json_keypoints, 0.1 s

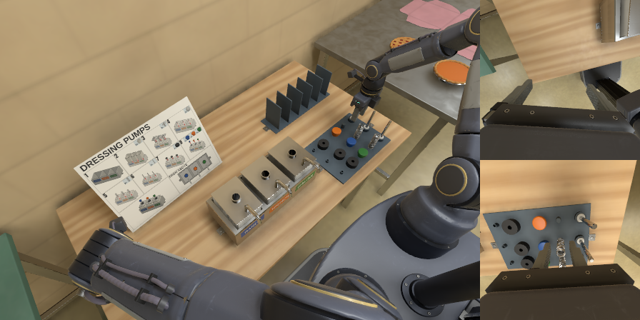R 439 -446 107, 0 0 -100, 0 -100 0, 37. L 359 446 303, 0 0 -100, -35 -94 0, 110. Base. Camera 157 346 906, 45 -32 -83, -64 -76 -5
{"right": {"points": [438.8, -446.3, 227.4, 438.5, -417.9, 107.4, 438.6, -474.6, 107.4]}, "left": {"points": [358.5, 446.7, 423.5, 336.2, 385.6, 303.6, 381.1, 507.1, 303.3]}, "base": [0.0, 0.0, 0.000]}

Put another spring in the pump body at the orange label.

{"right": {"points": [435.7, -446.0, 228.0, 435.4, -417.6, 108.0, 435.5, -474.4, 108.0]}, "base": [0.0, 0.1, -0.001]}
